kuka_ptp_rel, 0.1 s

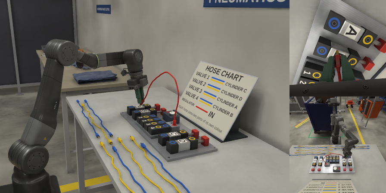R joints -26 32 60 -9 83 85, 610 156 102, 15 -10 -98, 85 52 8, 14. Torso joints 282. Base. Camera 69 -1106 551, 39 87 -30, 92 -40 2

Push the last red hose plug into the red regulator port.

PTP_REL {A1 -0.05, A2 0.86, A3 0.17, A4 -4.49, A5 -1.63, A6 0.08}
GRIP(0.0)
